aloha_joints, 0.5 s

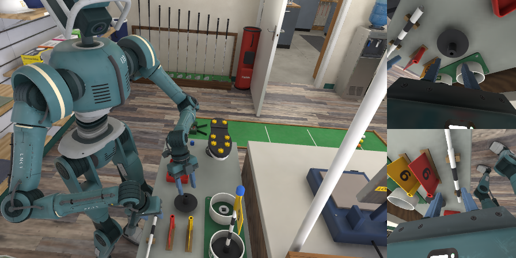R joints 14 35 -32 108 54 -82 -83, 393 -149 73, 7 40 -91, -86 -44 -26, 45. L joints 43 19 -70 101 -148 84 46, 440 7 99, 32 -14 -94, 40 92 1, 50. Torso joints 469. Base. Camera 750 -584 836, -37 74 -56, 87 49 6
[0.751, 0.331, -1.217, 1.761, -2.584, 1.474, 0.810, 0.46, 0.250, 0.616, -0.558, 1.881, 0.946, -1.426, -1.446, 0.41, 0.469, 0.000, 0.000, 0.000]

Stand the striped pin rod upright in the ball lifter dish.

[0.717, 0.319, -1.245, 1.690, -2.623, 1.397, 0.802, 0.42, 0.251, 0.617, -0.558, 1.881, 0.946, -1.426, -1.447, 0.41, 0.469, 0.000, 0.000, 0.000]
